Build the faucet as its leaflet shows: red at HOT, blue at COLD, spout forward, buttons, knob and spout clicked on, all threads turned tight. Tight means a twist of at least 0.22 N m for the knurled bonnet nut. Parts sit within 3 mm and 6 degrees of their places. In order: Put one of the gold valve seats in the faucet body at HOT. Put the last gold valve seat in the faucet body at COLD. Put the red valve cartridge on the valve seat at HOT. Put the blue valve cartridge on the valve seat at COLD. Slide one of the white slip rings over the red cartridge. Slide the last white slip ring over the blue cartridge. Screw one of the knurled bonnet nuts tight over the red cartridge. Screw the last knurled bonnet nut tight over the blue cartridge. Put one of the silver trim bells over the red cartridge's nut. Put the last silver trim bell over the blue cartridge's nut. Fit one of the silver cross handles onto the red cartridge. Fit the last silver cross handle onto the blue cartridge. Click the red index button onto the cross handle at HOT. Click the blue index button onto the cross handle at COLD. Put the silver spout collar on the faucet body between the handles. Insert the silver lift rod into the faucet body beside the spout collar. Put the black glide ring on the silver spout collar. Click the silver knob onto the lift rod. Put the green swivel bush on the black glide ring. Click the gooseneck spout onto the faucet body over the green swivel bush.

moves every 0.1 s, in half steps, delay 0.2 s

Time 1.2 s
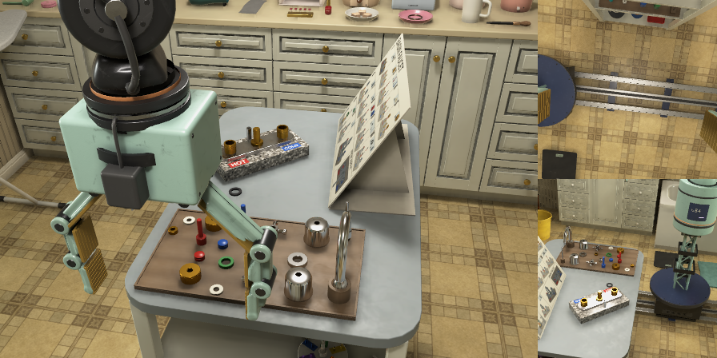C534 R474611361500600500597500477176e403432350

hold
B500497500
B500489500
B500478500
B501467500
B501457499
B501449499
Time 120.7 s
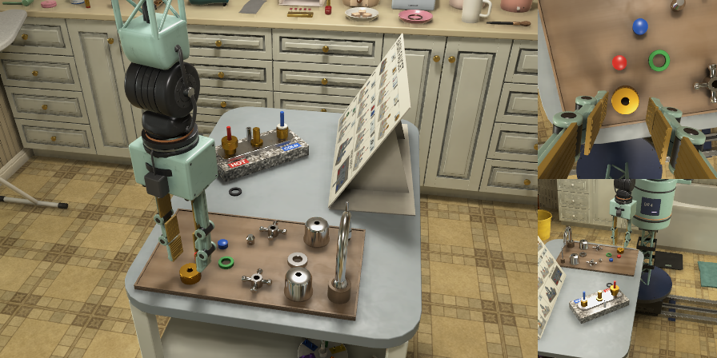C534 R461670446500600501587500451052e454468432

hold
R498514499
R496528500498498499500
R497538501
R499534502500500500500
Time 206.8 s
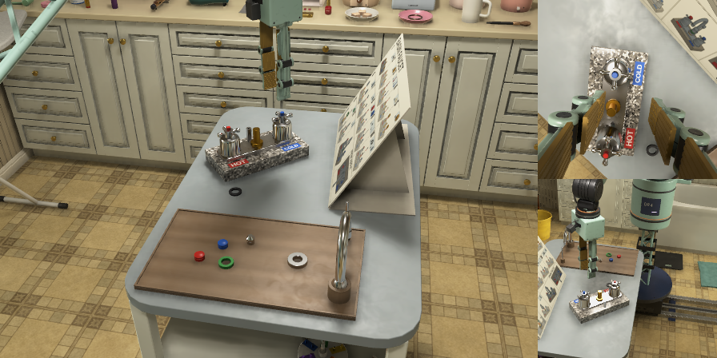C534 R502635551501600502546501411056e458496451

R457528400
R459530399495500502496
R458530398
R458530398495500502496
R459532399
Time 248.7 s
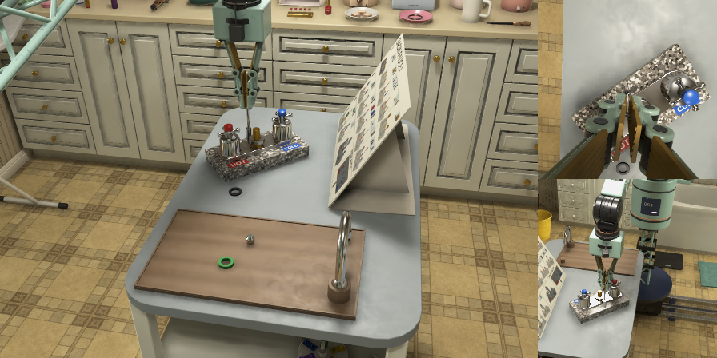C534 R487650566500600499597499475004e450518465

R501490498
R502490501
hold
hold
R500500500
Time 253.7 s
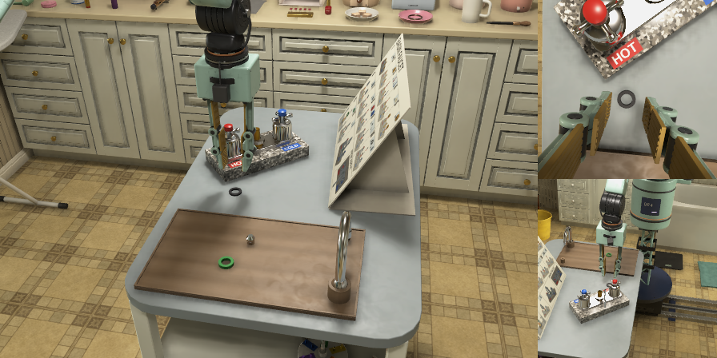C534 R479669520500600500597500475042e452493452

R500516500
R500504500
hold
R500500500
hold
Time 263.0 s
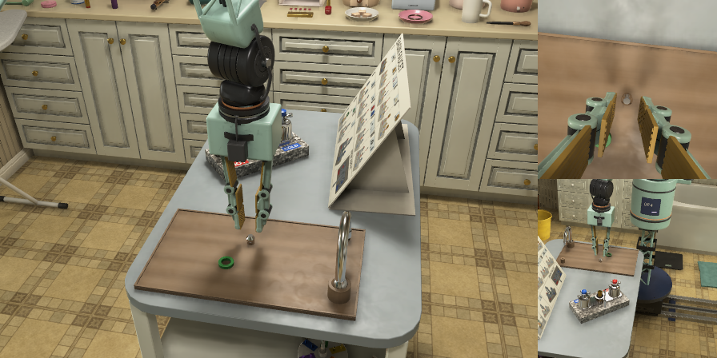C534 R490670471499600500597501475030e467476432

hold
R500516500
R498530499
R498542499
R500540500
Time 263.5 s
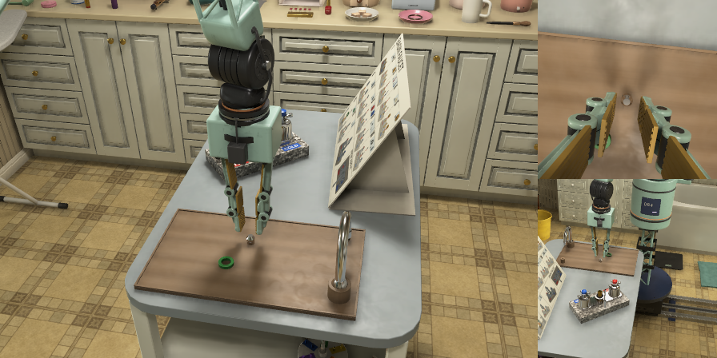C534 R489673471499600500597500475030e467478434

R500532500
R500522500
R500510500501500498500
R500502500
hold
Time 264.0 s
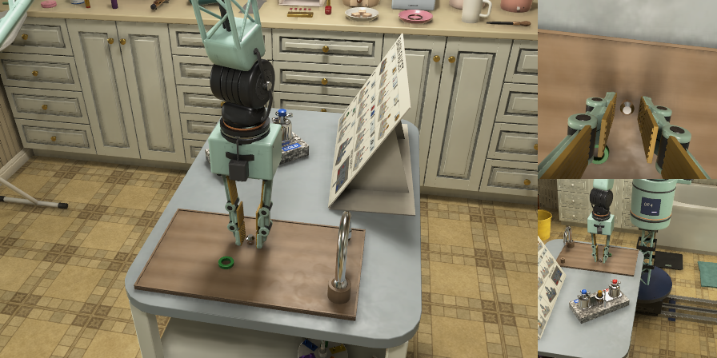C534 R489680471500600500597500475030e469484437

hold
R500500500500500500470
hold
hold
hold
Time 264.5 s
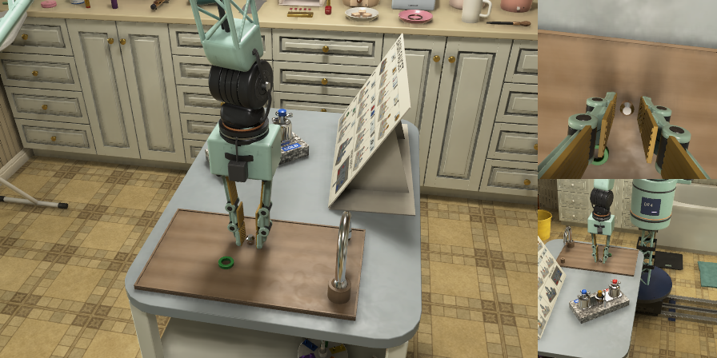C534 R489680471500600500597500475019e469484437

hold
hold
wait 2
R499478506
R499456517
R499446548
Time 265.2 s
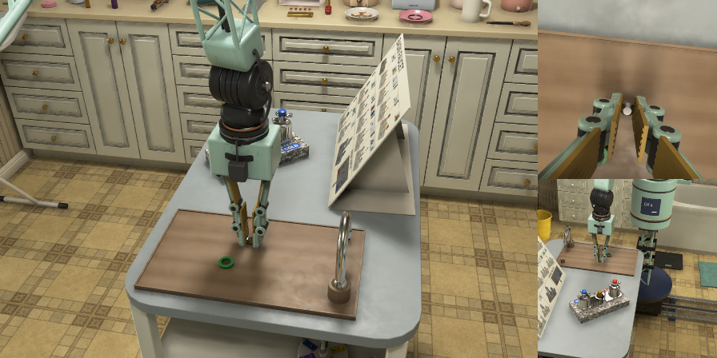C534 R489679471500600500597500475015e469483437

R498454578
R497462601
R494462607
R494466607
R494468607
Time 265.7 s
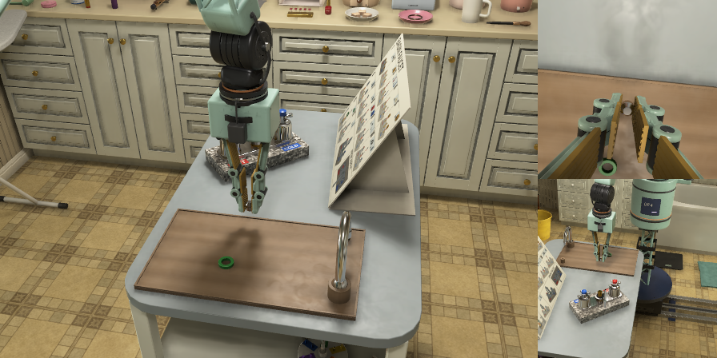C534 R489666490500600498597500475015e461480439

R496468608
R496466608
R496466608
R494466607
R496468608
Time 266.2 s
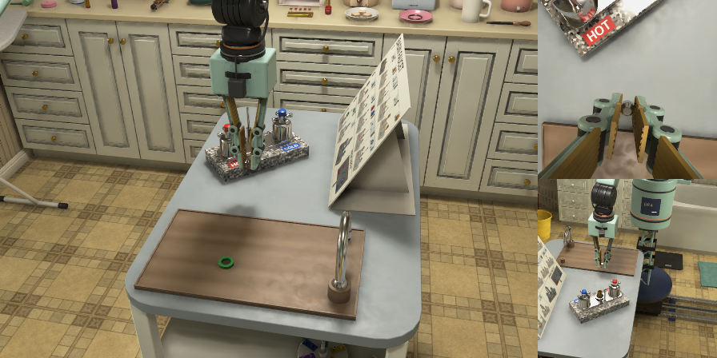C534 R488657518500600498597500475015e455486446

R496468608
R496468608
R496468608
R497468606
R496472603
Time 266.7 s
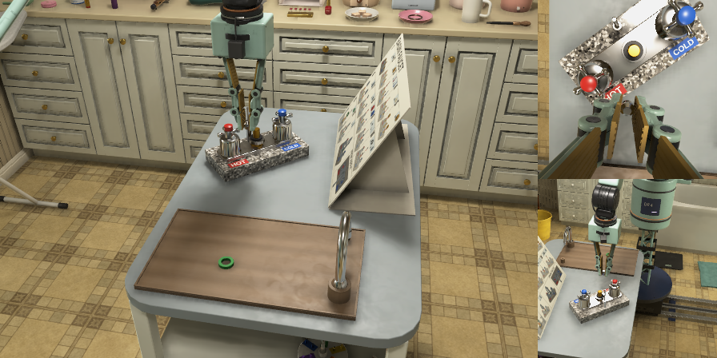C534 R487648545500600498597500475015e452499455

R496484592
R497504575
R498520545
R500528520
R500520504
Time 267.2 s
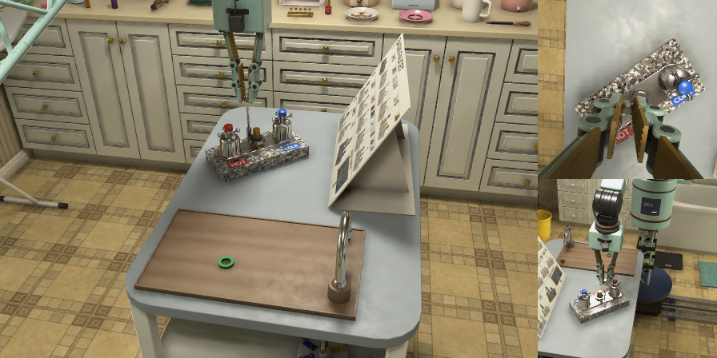C534 R486645565500600498597500475015e450516464

hold
R500502500502500501500
R500500500
hold
R500504500
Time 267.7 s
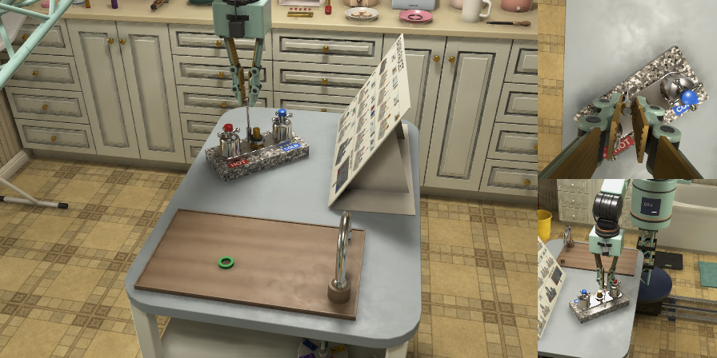C534 R487648566500600500597500475015e450516464

R500506500
R499510502
R500512500
R500512500
R500514500
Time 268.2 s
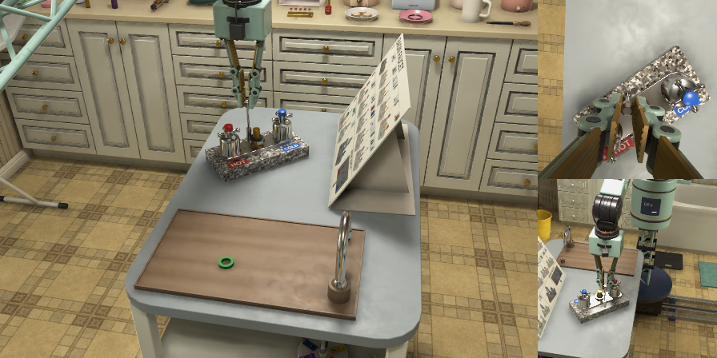C534 R486650566500600500597500475015e451518465

R500512500
R500512500
R498514499
R498516499
hold
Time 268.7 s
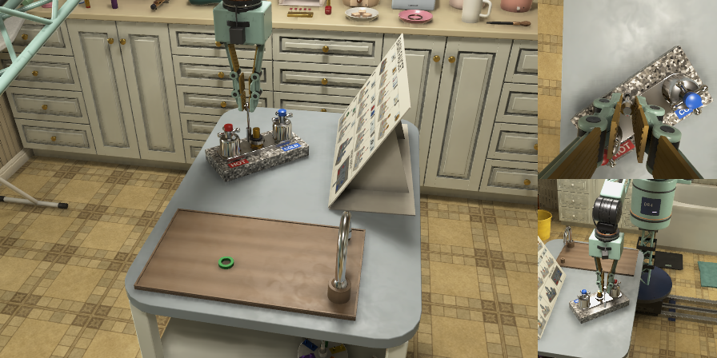C534 R486652566500600500597500475015e451519465

hold
R500504500
R500496500
R500494500502500501500
hold
hold
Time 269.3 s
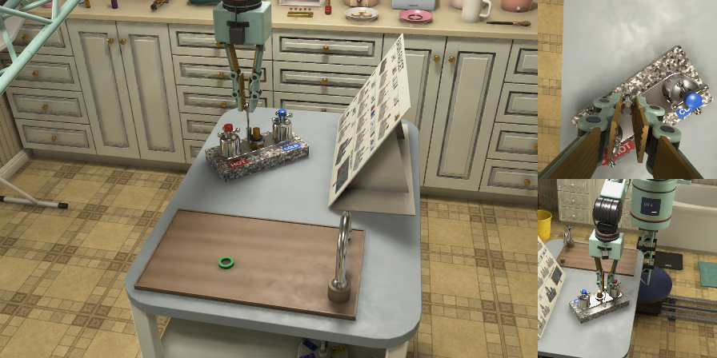C534 R486651566500600500597500475015e451518465

hold
hold
hold
R500504500
R500506500500500500511
R500506500
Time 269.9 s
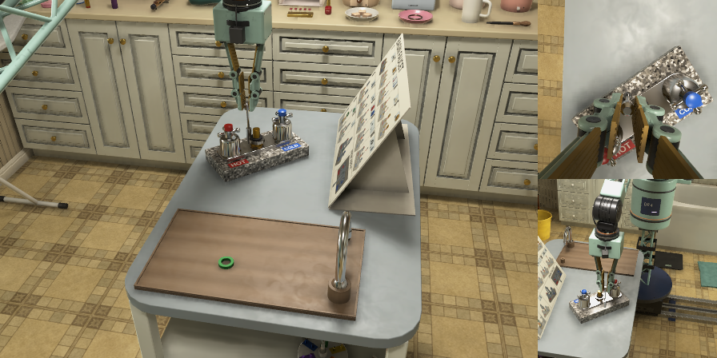C534 R486651566500600501597501475015e451518464

hold
hold
hold
hold
hold
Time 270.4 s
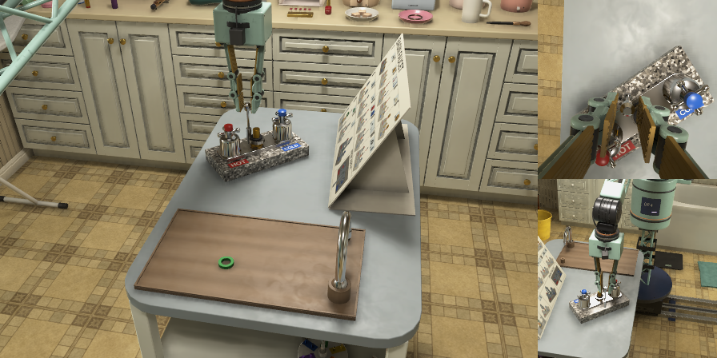C534 R486652566500600501597501475026e451518465

hold
R500476500
R501450498
R500422480
R497420457498500499504
R494442425
R493474401497500501506
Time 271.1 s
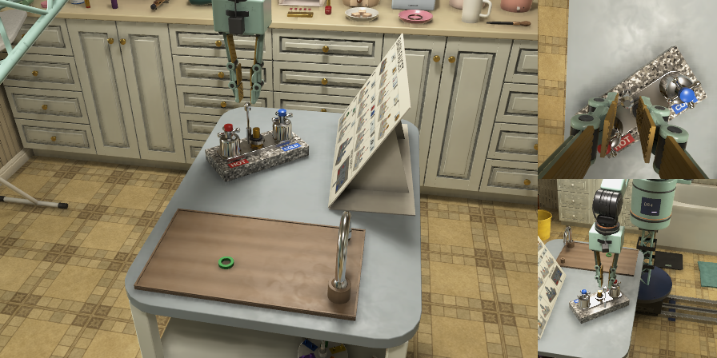C534 R486641564500600501597500475026e450506460

R493506388
R493518388
R492528389
R492532389496500500504
R492532389
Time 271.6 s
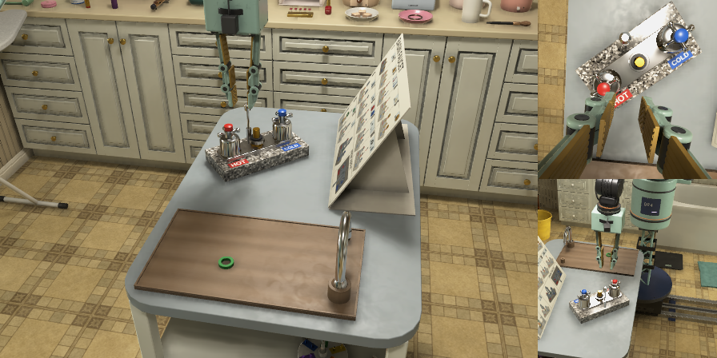C534 R484638538500600502597500475032e449483446

R492530389
R494530390
R492532389495500502504
R492532389
R492532389
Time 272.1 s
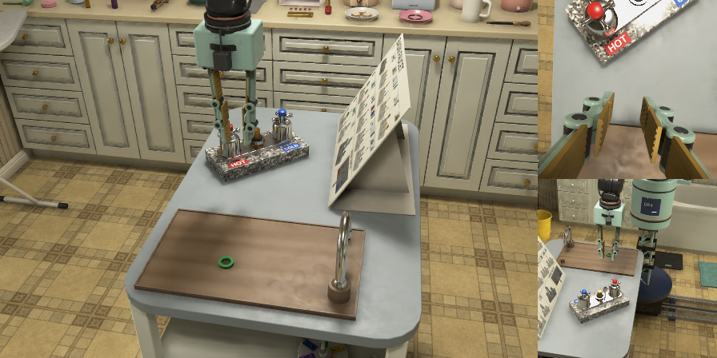C534 R482647510501600502597500475039e451472437

R494532390
R492532389
R492532389
R493532392497500501503
R492536394
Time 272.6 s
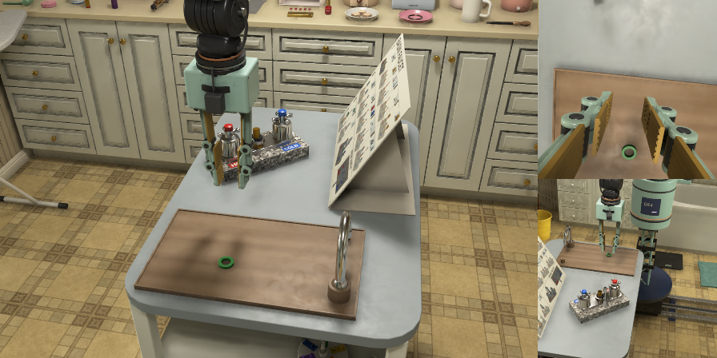C534 R480655481500600501597500475040e455466429

R494542399
R493552422
R495558447
R498552475
R498538490496500500500
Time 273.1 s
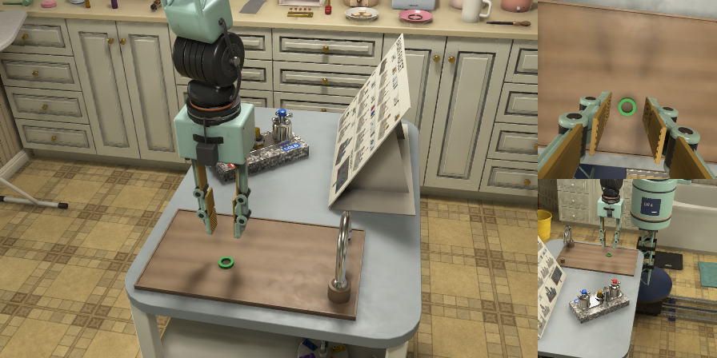C534 R478666457500600502597501475043e462469428

R499518497
R500508500
hold
hold
R499516502
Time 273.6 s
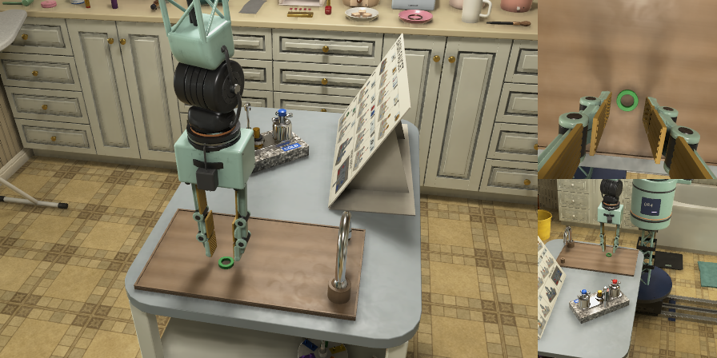C534 R478673455500600500597500475043e464473431

R499534502
R501538503
R500528500
hold
R500504500
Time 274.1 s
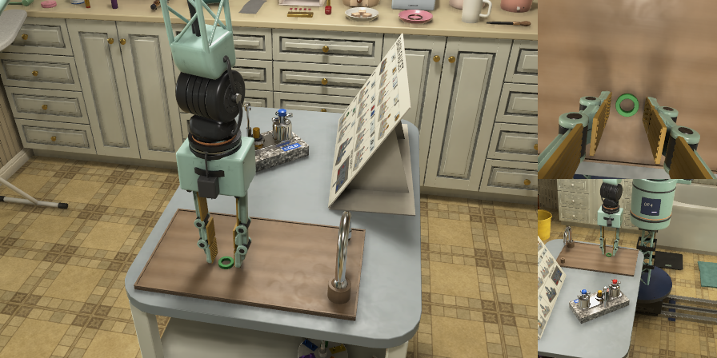C534 R478679455500600500597500475043e466479435

hold
hold
R500500500500500500460
R500500500500500500460
R500500500500500500460
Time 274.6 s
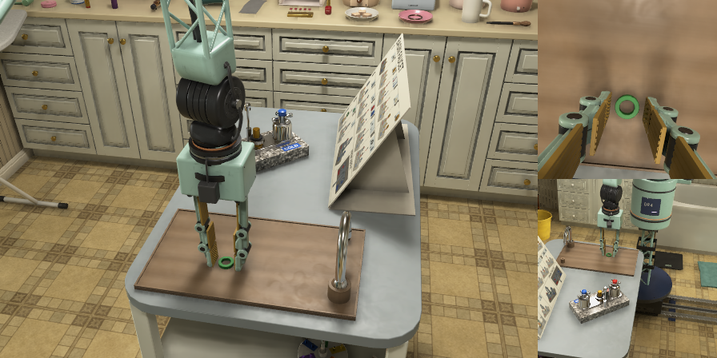C534 R478680455500600500597500475043e466479435

R500500500500500500463
R500500500
hold
hold
hold
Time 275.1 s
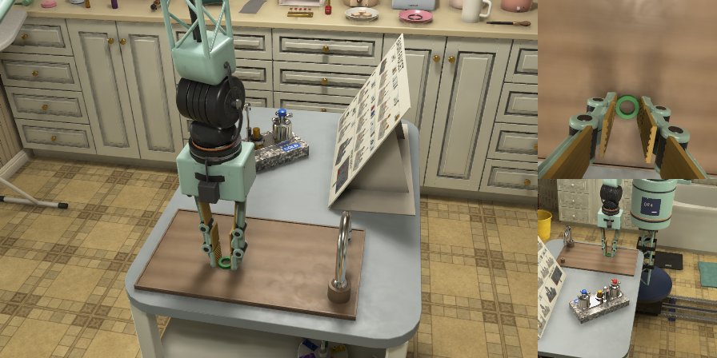C534 R478680455500600500597500475028e466479435

R500478509
R503456523
R507448553
R511460584
R514470607
R515470614
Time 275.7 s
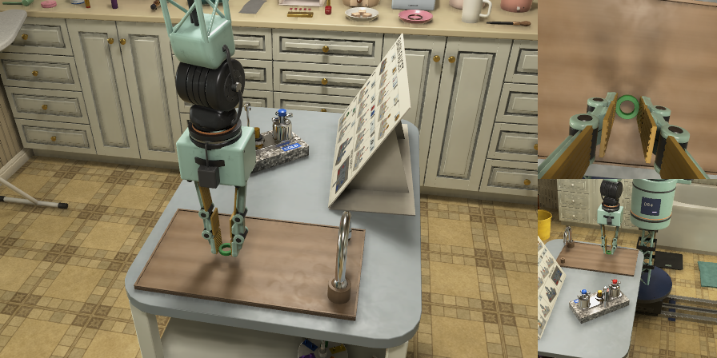C534 R479672463500600500597500475028e461474433

R515472616
R515474614
R513474613
R513474613
R515474614
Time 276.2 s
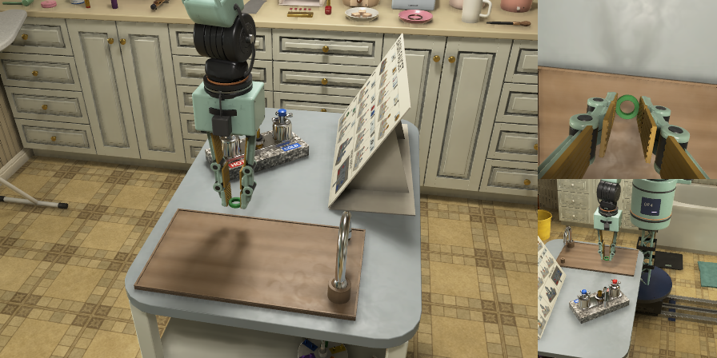C534 R483664491499600498597500475028e457479440

R515474614
R515476614
R513474613
R513474613
R515476614
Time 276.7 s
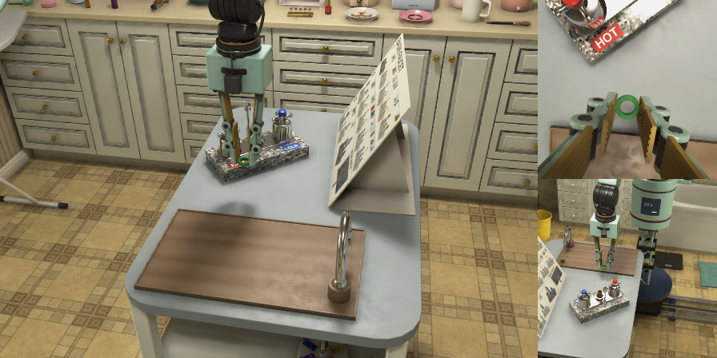C534 R487657521499600498597500475028e454489448

R515478614
R515486609
R513506593
R510532572
R506542542
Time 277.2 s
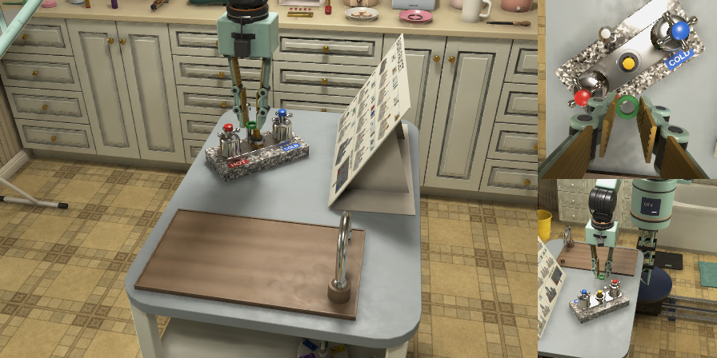C534 R490650549499600497597500475028e454507459

R503538519
R501522503
hold
R499500497
hold
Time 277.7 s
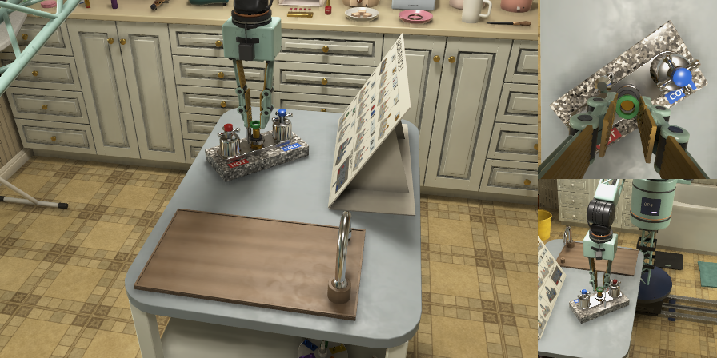C534 R492658557500600500597500475028e455514462

hold
R499504497
R499508497
R500512500
R500512500
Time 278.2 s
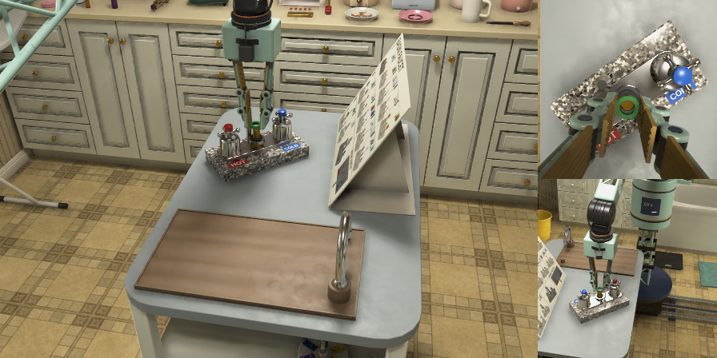C534 R491658556500600500597500475028e455514462

R500512500
R498512499
R498514499
R501512498
R501512498
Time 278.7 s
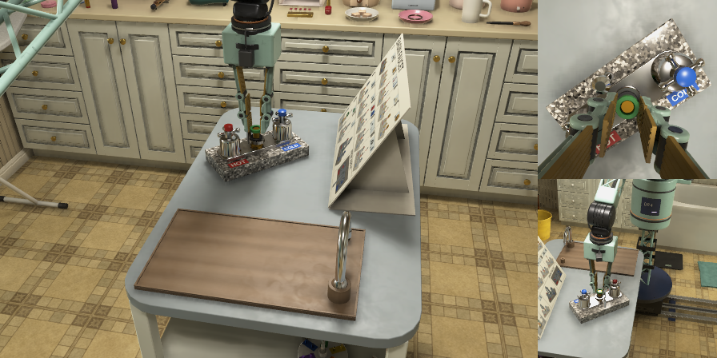C534 R492662556500600500597500475028e455516462

R500514500
R498514499
R498512499
R498506499
hold
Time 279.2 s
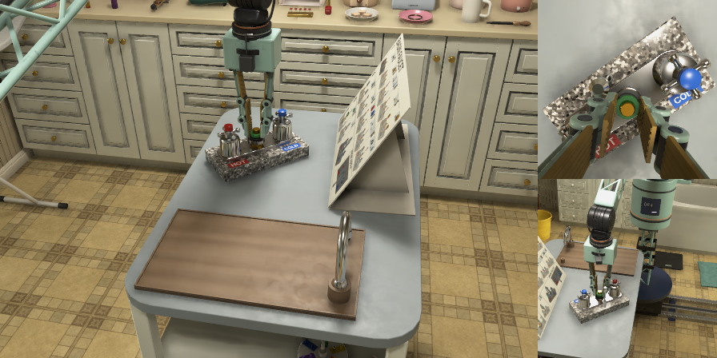C534 R492665556500600500597500475028e455518463

hold
R501502498499500502512
hold
R500502500500500500500
hold
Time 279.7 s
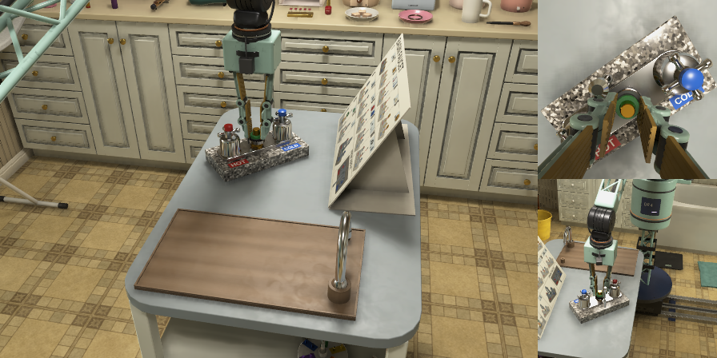C534 R492665556500600500597500475028e455519463

R500498500
hold
hold
hold
R500476500
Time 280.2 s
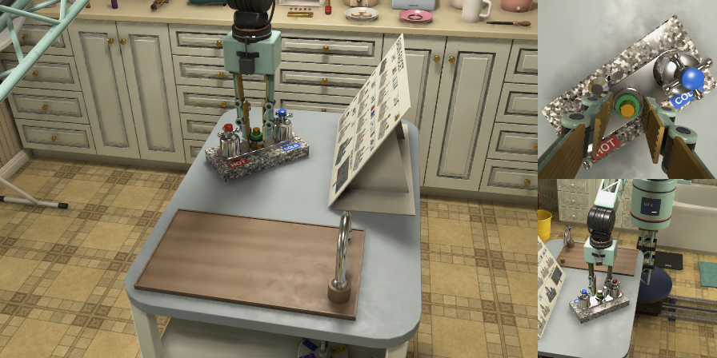C534 R492665556500600500597500475040e455518463

R501450498
R505420489
R510412472
R520418445
R528432421497500501500
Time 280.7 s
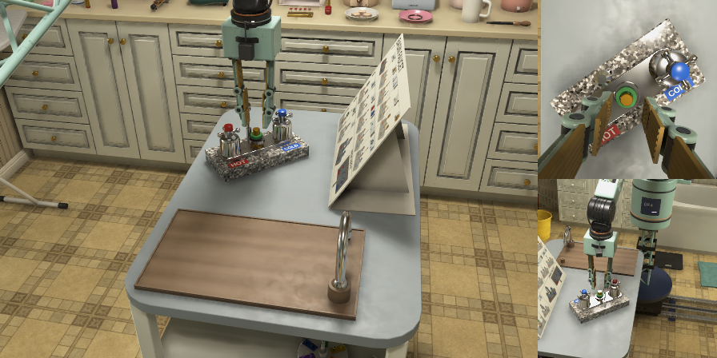C534 R492652554500600501597500475040e455507459

R535456406
R537472401495500502500
R540482395
R540488395
R539488392495500502500
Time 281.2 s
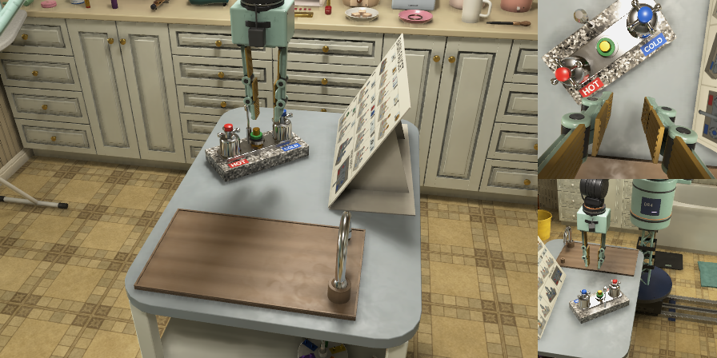C534 R501641531500600501597500476040e459486444

R538490394
R540490395
R540490395
R538488394493498501500
R539490392
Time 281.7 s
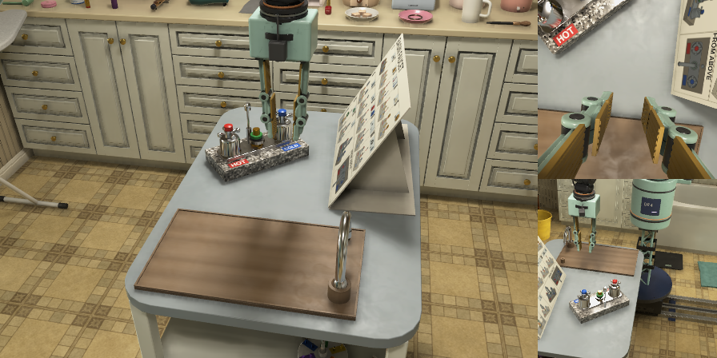C534 R510638503499600500597501476040e466473429

R538490394
R540490395
R540488395
R540490395494500499500
R538490394
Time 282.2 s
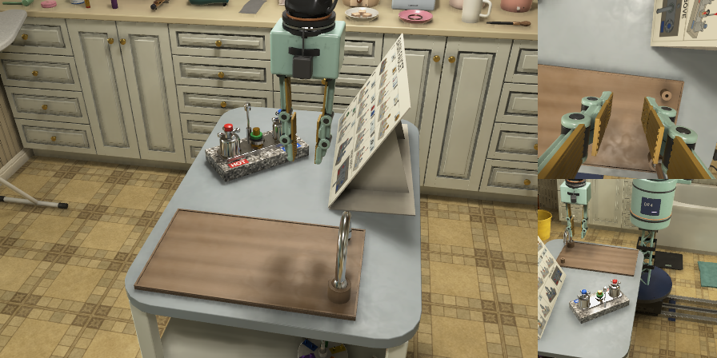C534 R520635476499600499597501476040e473463414

R537490396
R540490395
R538490399496500500500
R532504413
R525518434
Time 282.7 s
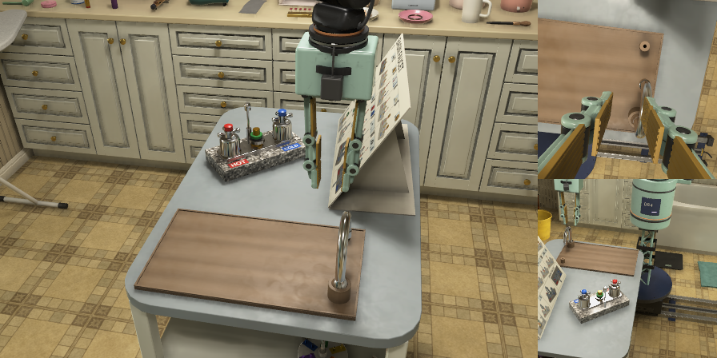C534 R529633449499600498597501477040e479455399

R514530463
R506530485
R501518498
hold
R500500500
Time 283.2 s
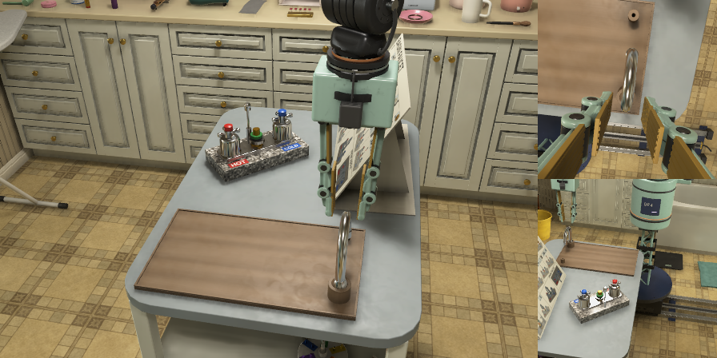C534 R533638440499600497597501477040e484457397

R500502500498500499500
hold
R500500500
R500502500
R499514497500498500500
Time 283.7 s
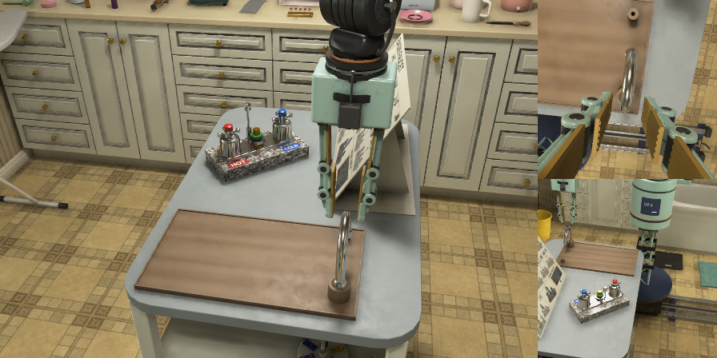C534 R533638440499600496597500477040e483457397

R499530497499496502500
R499540497500496500500
R500542500
R498532499
R500522500500500500500
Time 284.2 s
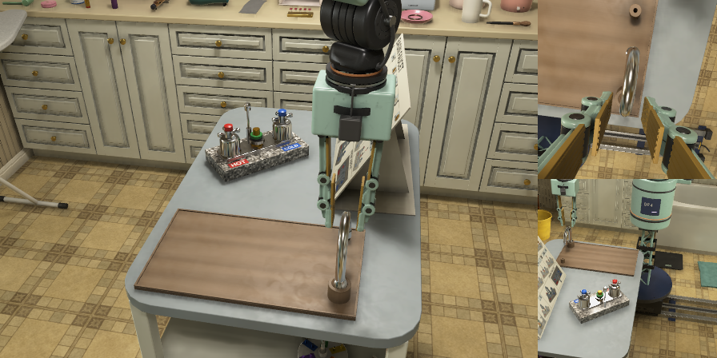C534 R532645439499600496598500479040e487461400

R500510500
hold
hold
hold
R500500500500500500460
hold
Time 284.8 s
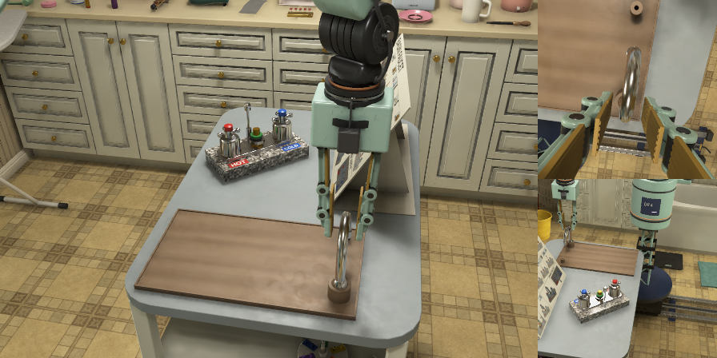C534 R532648439499600496598500479040e488463401

hold
hold
hold
hold
hold
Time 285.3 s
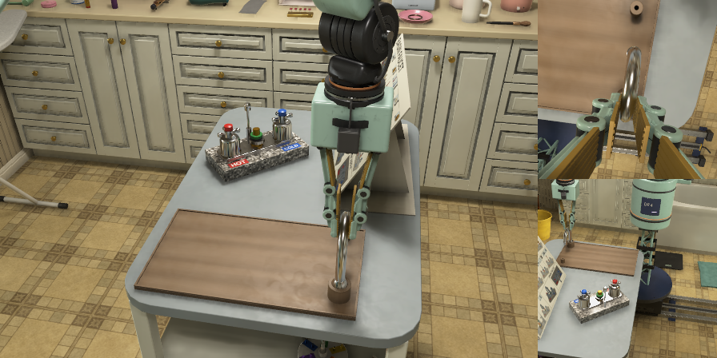C534 R532648439499600495598500479017e488463401

hold
R500474500
R500446500
R500412500
R500398504500502500500
R495392517500510500500
R487394534499522502500
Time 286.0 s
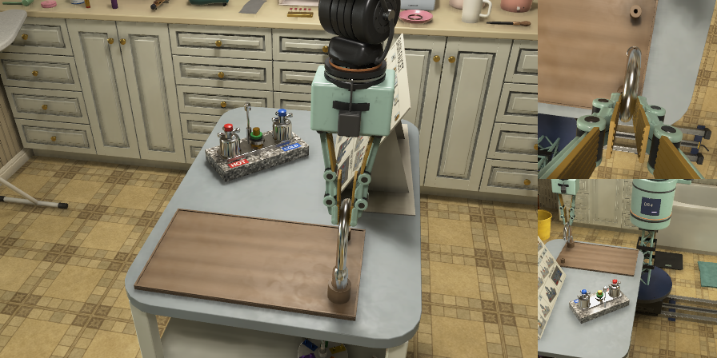C534 R532636439499600496598500479017e481454395

R479414563499538502500
R473438586499552502500
R466466603500562500500
R462488610502566501500
R461502614503566499500
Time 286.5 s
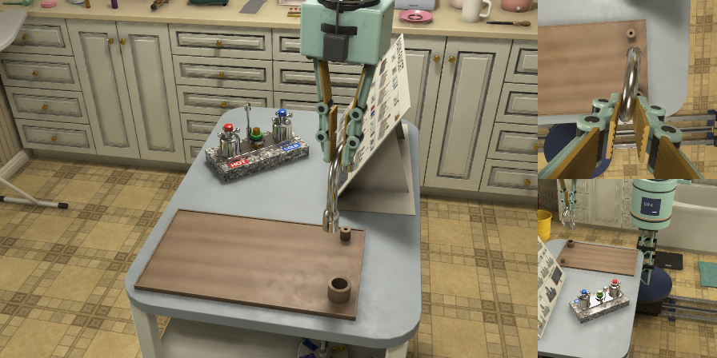C534 R528614453498600496587500450017e470448396

R461508614504568500500
R460510611505568498500
R461510612505568498500
R461510612505568498500
R461512612505568498500
